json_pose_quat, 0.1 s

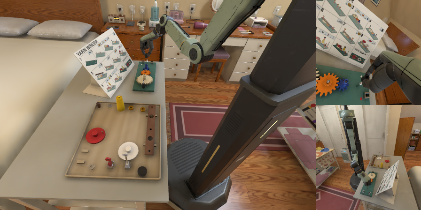R 673 113 124, 1 2 -100, 80 61 2, 5, tips 20 38 148, 21 71 150, 8 54 76, -13 52 67. Base. Camera -282 526 630, 62 -35 -70, -45 -89 5
{"arm": {"position": [0.673, 0.113, 0.124], "rotation": [0.000, -0.444, -0.896, -0.013], "gripper": 0.005, "thumb": [0.020, 0.038, 0.148], "index": [0.021, 0.071, 0.150], "middle": [0.008, 0.054, 0.076], "ring": [-0.013, 0.052, 0.067]}, "base": [0.000, 0.000, 0.000]}

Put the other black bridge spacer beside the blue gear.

{"arm": {"position": [0.679, 0.107, 0.115], "rotation": [-0.004, -0.445, -0.895, -0.012], "gripper": 0.000, "thumb": [0.022, 0.051, 0.144], "index": [0.023, 0.058, 0.147]}}
